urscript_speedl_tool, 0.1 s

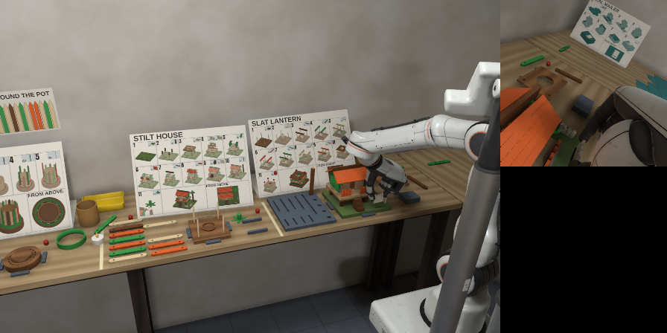R 454 803 1307, -2 99 17, 94 -3 34, 17, tips 21 42 176, 22 95 178, 9 64 89, -14 61 79, -31 59 72. Base. Camera 871, 0 46 89, 100 1 0

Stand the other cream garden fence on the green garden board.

speedl(in_tool([-0.008, 0.026, 0.052, -0.03, -0.01, 0.11]), a=5)
rq_move(252)
set_thumb([0.000, 0.000, 0.000])
set_index([0.000, 0.000, 0.000])
set_middle([0.000, 0.000, 0.000])
set_ring([0.000, 0.000, 0.000])
set_little([0.000, 0.000, 0.000])
set_base([0.000, 0.000, 0.00])
